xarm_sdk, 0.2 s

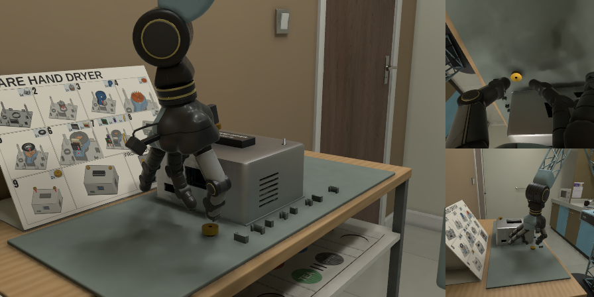R 595 163 67, -1 -21 -98, 100 -4 0, 37, tips 0 -32 176, 30 124 157, 0 29 178, -30 124 157. Camera 14 625 339, 73 -64 -24, -66 -75 -1
arm.set_servo_cartesian([595.1, 163.4, 66.9, -179.9, 11.9, 87.8])
arm.set_gripper_position(209)
arm.move_thumb(0.0, -31.5, 175.7)
arm.move_index(30.3, 124.4, 156.9)
arm.move_middle(0.0, 29.2, 177.9)
arm.move_ring(-30.3, 124.5, 157.2)

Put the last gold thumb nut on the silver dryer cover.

arm.set_servo_cartesian([590.9, 160.2, 58.8, -179.9, 11.9, 87.7])
arm.set_gripper_position(224)
arm.move_thumb(0.0, -32.5, 175.7)
arm.move_index(30.3, 123.9, 157.5)
arm.move_middle(0.0, 31.2, 177.9)
arm.move_ring(-30.3, 124.6, 157.5)
